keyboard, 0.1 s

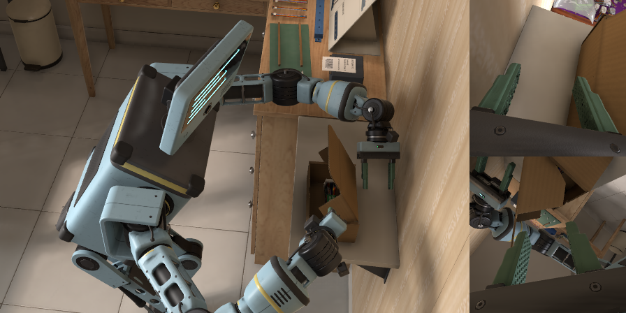R 230 1212 910, 19 51 84, -64 71 -29, 41. L 411 1319 1109, 0 66 -75, -100 0 0, 60. Base. Camera 1417, 1 74 68, 100 -1 0

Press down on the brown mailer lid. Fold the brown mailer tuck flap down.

R> d4 r8 w3 i6 j3 L> a2 f14 s11 i1 e1
